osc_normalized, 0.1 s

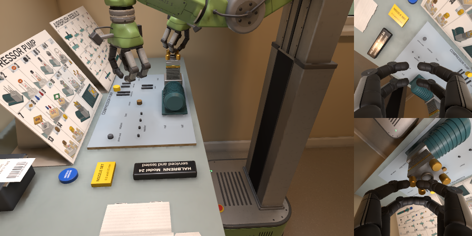R 360 -68 998, 22 -17 -96, 62 78 0, 10, tips 19 -13 131, 18 13 130, -18 6 129, -18 -4 130. L 490 240 1016, 0 0 -100, 65 -76 0, 15, tips 19 15 131, 18 -16 131, -18 -15 130, -18 15 130. Base. Camera 390 846 1278, -4 -83 -55, -100 5 0

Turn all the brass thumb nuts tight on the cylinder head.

[0.000, 0.000, 0.000, 0.000, 0.000, 0.000, 1.00, 0.000, 0.000, 0.000, 0.000, 0.000, 0.000, 0.000, 0.000, 0.000, 0.000, 0.000, 0.000, 0.000, 0.000, 0.000, 0.000, 0.000, 0.000, 0.76, 0.000, 0.000, 0.000, 0.000, 0.000, 0.000, 0.000, 0.000, 0.000, 0.000, 0.000, 0.000, 0.000, 0.000, 0.000]
